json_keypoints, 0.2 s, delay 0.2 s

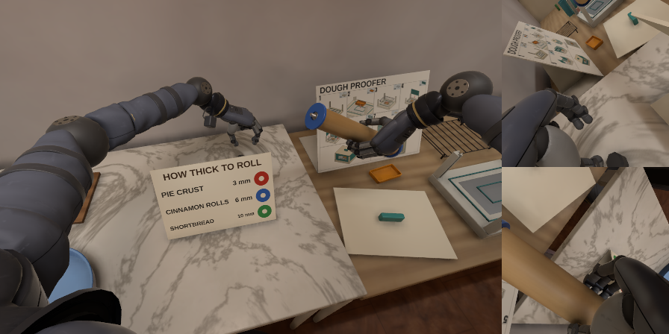R 657 -97 228, 56 66 -49, -69 6 -72, 41, tips 15 18 124, 21 74 125, 4 74 125, -12 75 122, -27 73 109. L 660 221 106, 3 -7 -100, -47 88 -7, 43, tips 15 -18 125, 24 -76 125, 6 -76 125, -10 -40 66, -21 -39 60. Base. Camera 125 24 659, 61 20 -77, 31 -95 0
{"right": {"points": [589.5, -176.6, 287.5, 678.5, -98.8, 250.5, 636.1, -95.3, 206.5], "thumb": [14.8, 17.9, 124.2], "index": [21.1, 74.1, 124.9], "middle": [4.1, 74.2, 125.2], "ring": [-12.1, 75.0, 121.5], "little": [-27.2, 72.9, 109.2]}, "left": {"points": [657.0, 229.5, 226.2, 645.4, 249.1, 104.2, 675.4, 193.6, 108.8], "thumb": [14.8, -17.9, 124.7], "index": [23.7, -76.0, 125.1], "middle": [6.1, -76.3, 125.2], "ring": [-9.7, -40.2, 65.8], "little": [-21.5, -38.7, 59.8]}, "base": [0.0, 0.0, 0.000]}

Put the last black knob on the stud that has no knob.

{"right": {"points": [588.2, -176.6, 289.1, 672.1, -98.3, 247.0, 639.9, -95.7, 213.5], "thumb": [15.3, 60.9, 108.2], "index": [19.7, 52.0, 119.0], "middle": [4.7, 60.0, 120.5], "ring": [-11.9, 68.5, 120.2], "little": [-27.2, 69.9, 108.9]}, "left": {"points": [664.7, 229.4, 198.6, 651.9, 257.7, 78.5, 678.2, 200.6, 78.7], "thumb": [14.8, -18.1, 124.2], "index": [23.4, -76.0, 125.2], "middle": [6.1, -76.3, 124.9], "ring": [-9.7, -40.3, 65.6], "little": [-21.3, -38.6, 59.8]}}
